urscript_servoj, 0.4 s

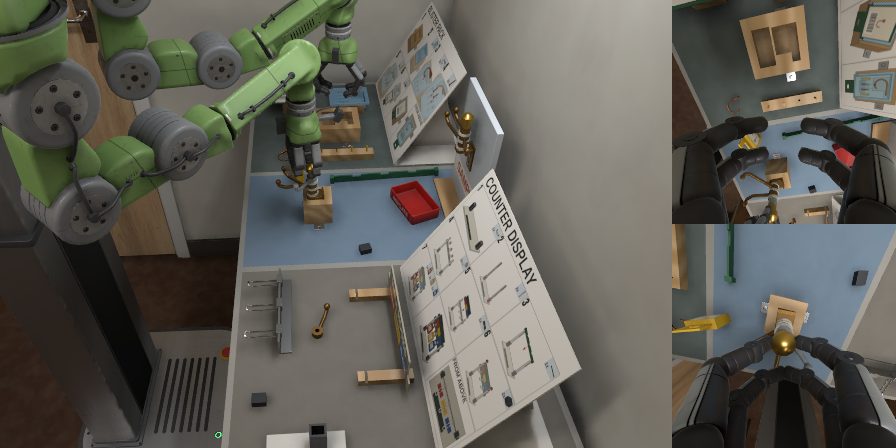R joints -47 -4 84 21 136 125 -102, 398 147 145, 0 0 -100, 27 -96 0, 20, tips 19 -18 146, 18 18 146, -18 5 141, -18 -5 141. L joints 25 -6 76 45 65 -154 -151, 485 386 189, 0 0 -100, 98 -20 0, 31, tips 18 24 130, 18 -24 131, -18 -24 131, -18 24 131. Torso joints 733. Base. Camera 423 -817 887, 3 72 -69, 100 -5 0
servoj([-0.8240, -0.0724, 1.4603, 0.3693, 2.3763, 2.1884, -1.7870]) # right
rq_move(215) # right
set_thumb([0.019, -0.018, 0.146]) # right
set_index([0.018, 0.018, 0.146]) # right
set_middle([-0.018, 0.005, 0.141]) # right
set_ring([-0.018, -0.005, 0.141]) # right
servoj([0.4330, -0.1062, 1.3224, 0.7883, 1.1304, -2.6810, -2.6402]) # left
rq_move(191) # left
set_thumb([0.018, 0.024, 0.130]) # left
set_index([0.018, -0.024, 0.131]) # left
set_middle([-0.018, -0.024, 0.131]) # left
set_ring([-0.018, 0.024, 0.131]) # left
set_torso([0.733])
set_base([0.000, 0.000, 0.0000])

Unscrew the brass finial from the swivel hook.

servoj([-0.8051, -0.0860, 1.4765, 0.3673, 2.3692, 2.1886, -2.4157]) # right
rq_move(245) # right
set_thumb([0.019, -0.002, 0.140]) # right
set_index([0.018, -0.006, 0.136]) # right
set_middle([-0.018, -0.009, 0.134]) # right
set_ring([-0.018, 0.009, 0.134]) # right
servoj([0.4332, -0.1072, 1.3214, 0.7903, 1.1297, -2.6803, -2.6415]) # left
set_thumb([0.018, 0.023, 0.130]) # left
set_base([0.000, 0.000, 0.0001])
